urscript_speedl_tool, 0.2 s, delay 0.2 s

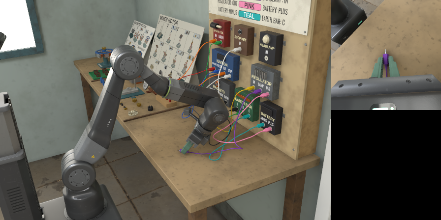R 36 725 1179, -53 82 22, 37 0 93, 13. Base. Camera 1541, -3 42 91, 100 6 0

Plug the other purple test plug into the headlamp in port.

speedl(in_tool([0.070, -0.006, -0.120, -0.05, -0.61, 0.10]), a=5)
rq_move(255)
set_base([0.000, 0.000, 0.00])
